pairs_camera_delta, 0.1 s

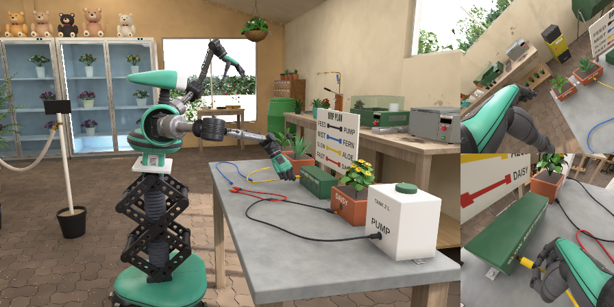R 293 125 1517, 40 80 44, 23 38 -90, 0, tips 18 36 106, 19 53 108, 7 45 63, -10 43 56, -22 42 50. L 19 -443 1893, 2 98 21, -99 5 -13, 96, tips 15 12 123, 21 -106 124, 4 -106 125, -13 -107 122, -28 -104 102. Base. Camera 1324, -2 -98 -21

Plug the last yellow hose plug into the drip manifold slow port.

R: position x=+10 y=-3 z=+3 rotation rx=+0.1 ry=-0.1 rz=-0.2 thumb thumb_x=+2 thumb_y=+16 thumb_z=-10 index index_x=+3 index_y=-16 index_z=-12 middle middle_x=+0 middle_y=+0 middle_z=+0 ring ring_x=+0 ring_y=+0 ring_z=+0 little little_x=+1 little_y=-1 little_z=+1 | L: position x=+2 y=+1 z=+1 rotation rx=+0.0 ry=+0.0 rz=+0.1
